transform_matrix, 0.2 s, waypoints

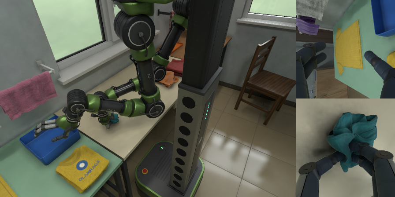R 339 208 172, 26 -49 -84, 39 -74 55, 2, tips 0 -8 141, 12 12 145, -12 11 144. L 333 562 387, 57 69 -44, -14 -45 -88, 70, tips 0 44 146, 12 -44 147, -12 -43 147. Base. Camera -326 715 979, 46 -64 -62, -82 -57 -3
right matrix: 0.885 0.390 0.255 0.339 0.466 -0.740 -0.485 0.208 0.000 0.549 -0.836 0.172; gripper: 0.002; thumb: 0.000 -0.008 0.141; index: 0.012 0.012 0.145; middle: -0.012 0.011 0.144
left matrix: 0.808 -0.139 0.573 0.333 -0.567 -0.448 0.691 0.562 0.161 -0.883 -0.441 0.387; gripper: 0.070; thumb: 0.000 0.044 0.146; index: 0.012 -0.044 0.147; middle: -0.012 -0.043 0.147
base: 0.000 0.000 0.000

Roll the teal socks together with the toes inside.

right matrix: 0.891 0.390 0.232 0.340 0.454 -0.768 -0.452 0.206 0.002 0.508 -0.861 0.179; gripper: 0.000; thumb: 0.000 0.008 0.133; index: 0.012 -0.004 0.138; middle: -0.012 -0.004 0.138
left matrix: 0.808 -0.139 0.573 0.334 -0.567 -0.448 0.691 0.562 0.161 -0.883 -0.441 0.387; thumb: 0.000 0.044 0.145; middle: -0.012 -0.044 0.147
